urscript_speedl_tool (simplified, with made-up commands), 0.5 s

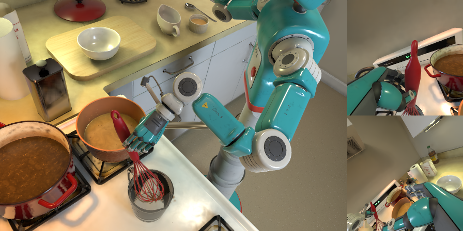R 101 359 763, -19 5 -98, -96 18 19, 63, tips 10 -8 81, 14 69 82, 3 70 83, -8 70 80, -19 69 68. L -33 504 352, -50 86 4, 35 17 92, 12, tips 10 -21 81, 14 -43 82, 2 -42 82, -7 -34 78, -18 -40 72. Camera 752, 9 76 65, 99 -12 0

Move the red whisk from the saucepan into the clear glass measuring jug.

right: speedl(in_tool([0.000, 0.000, 0.000, 0.00, 0.00, 0.00]), a=5)
right: rq_move(0)
right: set_thumb([0.000, 0.000, 0.000])
right: set_index([0.000, 0.000, 0.000])
right: set_middle([0.000, 0.000, 0.000])
right: set_ring([0.000, 0.000, 0.000])
right: set_little([0.000, 0.000, 0.000])
left: speedl(in_tool([-0.039, 0.015, 0.080, 0.00, -0.06, 0.01]), a=5)
left: rq_move(253)
left: set_thumb([0.000, 0.000, 0.000])
left: set_index([0.000, 0.000, 0.000])
left: set_middle([0.000, 0.000, 0.000])
left: set_ring([0.000, 0.000, 0.000])
left: set_little([0.000, 0.000, 0.000])
